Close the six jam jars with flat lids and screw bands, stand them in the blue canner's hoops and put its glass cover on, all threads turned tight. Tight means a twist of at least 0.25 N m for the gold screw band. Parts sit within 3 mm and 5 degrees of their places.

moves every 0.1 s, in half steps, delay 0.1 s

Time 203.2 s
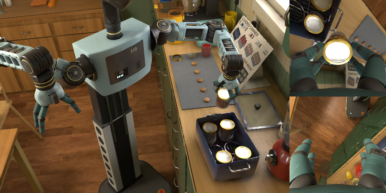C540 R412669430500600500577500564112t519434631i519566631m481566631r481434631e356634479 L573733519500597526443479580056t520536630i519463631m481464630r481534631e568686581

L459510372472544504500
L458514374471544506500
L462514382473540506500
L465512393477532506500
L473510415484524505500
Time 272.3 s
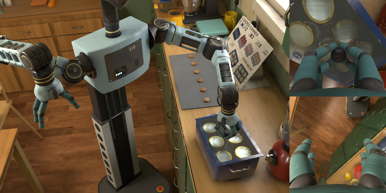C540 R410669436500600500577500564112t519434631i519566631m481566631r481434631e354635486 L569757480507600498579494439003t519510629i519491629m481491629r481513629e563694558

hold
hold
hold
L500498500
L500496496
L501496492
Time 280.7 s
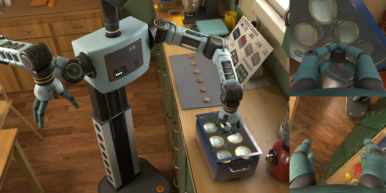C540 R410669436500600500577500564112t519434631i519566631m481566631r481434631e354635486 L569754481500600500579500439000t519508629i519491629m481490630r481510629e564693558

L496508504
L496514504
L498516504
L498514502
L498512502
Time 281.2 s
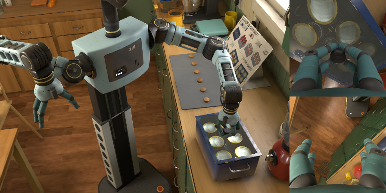C540 R410669436500600500577500564112t519434631i519566631m481566631r481434631e354635486 L569757481500600500579500439000t519508629i519491629m481490630r481510629e563694558

hold
hold
hold
L500500502t500495498i500508496m500509496r500491496
Lt500499500i500499500m500499500r500499500
Lt500502500i500498500m500498500r500502500
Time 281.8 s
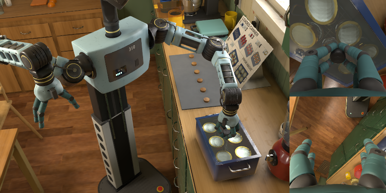C540 R410669436500600500577500564112t519434631i519566631m481566631r481434631e354635486 L569759481500600500579500439000t519508629i519491629m481490630r481510630e563695557

Lt500504500i500496500m500496500r500504500
Lt500512500i500489500m500489500r500511500
Lt499523501i500478501m500478501r500522501
Lt499525501i500476501m500476501r500525501
Lt499521500i500481500m500478500r500523500
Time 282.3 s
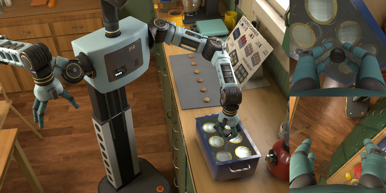C540 R409669436500600500577500564112t519434631i519566631m481566631r481434631e354635485 L569759481500600500579500439030t519524630i519478630m481477630r481523630e563695557

Lt500506500i500487500m500484499r500516499
Lt500497500i500492500
Lt500493501i500496501m500500501r500496501
Lt500496500i500506500m500508500r500491500
Lt500492499i500520498m500520499r500480499
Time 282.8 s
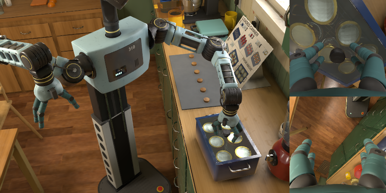C540 R409669436500600500577500564112t519434631i519566631m481566631r481434631e354635485 L569759481500600500579500439055t518533631i519462631m481461630r481538631e563695557

Lt500486497i500530494m500529495r500473495
Lt500485497i500527494m500526495r500476495
Li500514496m500516496r500485496
L500488504t500509503i500484504m500486504r500514504
L500468504i500478505m500479505r500519505
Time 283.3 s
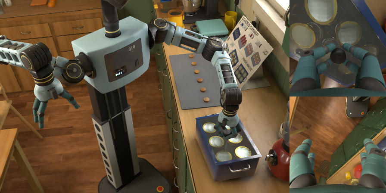C540 R410669436500600500577500564112t519434631i519566631m481566631r481434631e354635485 L569759481500600500579500439016t518519628i519486627m481486627r481515627e563695557

L500440504i500477504m500476504r500522504
L498418502i500490501m500490501r500509501
L498406504i500498500m500499500r500502500
L500404502i500502500r500498500
L500416502
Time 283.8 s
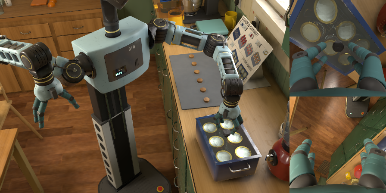C540 R409669436500600500577500564112t519434631i519566631m481566631r481434631e354635485 L569743481500600499579499439046t518530632i519468631m481468631r481532631e565689558

L500436502i500502500
L500458502
L500478502
hold
hold
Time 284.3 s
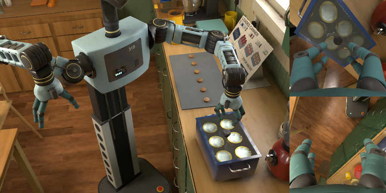C540 R409669436500600500577500564112t519434631i519566631m481566631r481434631e354635485 L569734481500600500579500439045t518530632i519469631m481469631r481531631e565686558

hold
hold
hold
hold
hold
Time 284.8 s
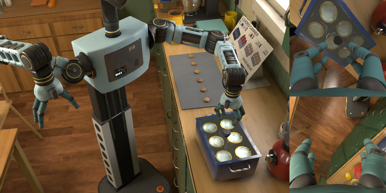C540 R410669436500600500577500564112t519434631i519566631m481566631r481434631e354635485 L569734481500600500579500439045t518530632i519469631m481469631r481531631e565686558

hold
hold
hold
hold
hold
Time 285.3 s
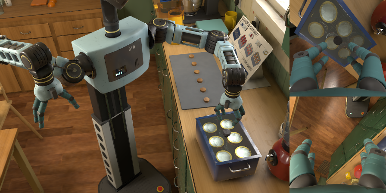C540 R410669436500600500577500564112t519434631i519566631m481566631r481434631e354635486 L569734481500600500579500439045t518530632i519469631m481469631r481531631e565686558

done
